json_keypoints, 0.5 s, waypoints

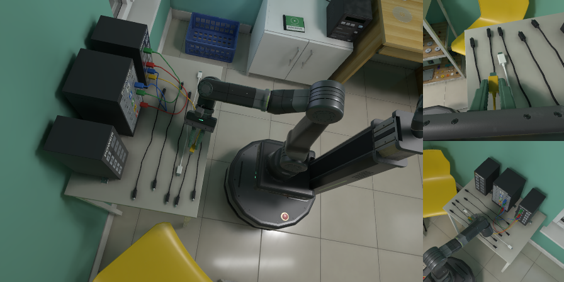R 507 95 838, 9 78 -62, 99 -12 0, 17. Base. Camera 486 435 1754, -4 -37 -93, -98 -17 11
{"arm": {"points": [495.7, 2.0, 912.7, 488.6, 97.4, 837.9, 525.1, 92.9, 837.9]}, "base": [0.0, 0.0, 0.000]}

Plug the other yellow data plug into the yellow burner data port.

{"arm": {"points": [498.8, -39.0, 951.5, 550.5, 40.4, 877.2, 566.0, 27.8, 877.2]}, "base": [-0.1, 0.0, 0.000]}
